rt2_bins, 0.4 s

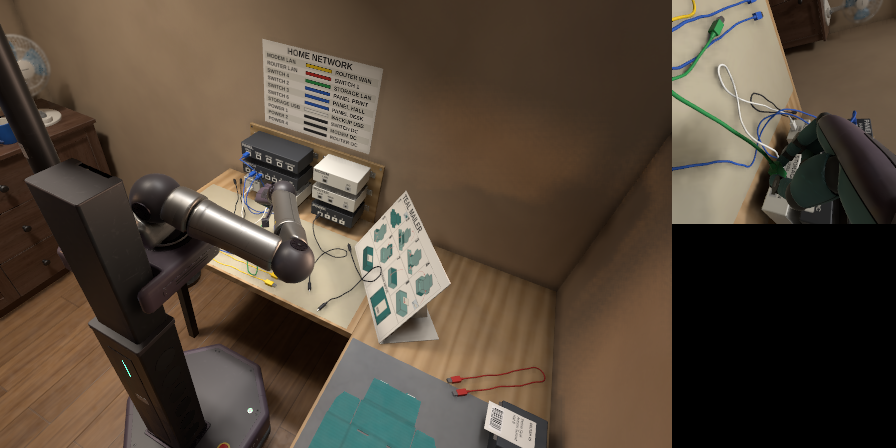R 495 -22 135, 59 1 -81, 0 100 0, 3, tips 15 34 124, 16 59 126, 7 45 63, -10 43 56, -22 42 51. Base. Camera -411 -650 997, 71 29 -64, 45 -89 9

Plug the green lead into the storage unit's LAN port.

0 185 142 94 128 128 128 255 128 128 128 128 128 128 128 128 128 128 128 128 128 128 128 128 128 128
